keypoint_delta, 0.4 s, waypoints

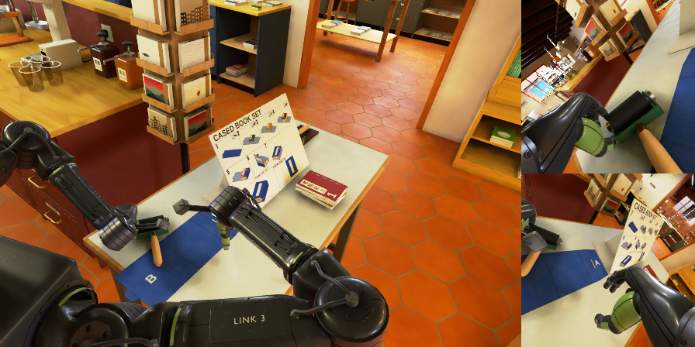R -38 637 571, 0 100 0, 2 0 100, 50, tips 15 14 124, 24 79 126, 6 80 126, -10 40 66, -22 40 59. L -326 756 685, -11 95 29, 27 31 -91, 18, tips 14 -24 124, 15 -71 126, 7 -43 70, -10 -41 60, -22 -40 55. Base. Camera 778, 4 61 79, 100 -7 0

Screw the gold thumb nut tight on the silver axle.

R499500500501501501501501501t500500500i500501500m500500500r500500500l500500500 L496497510507504476504509486t500500500i500501500m500500504r500500505l500501505 B500500500
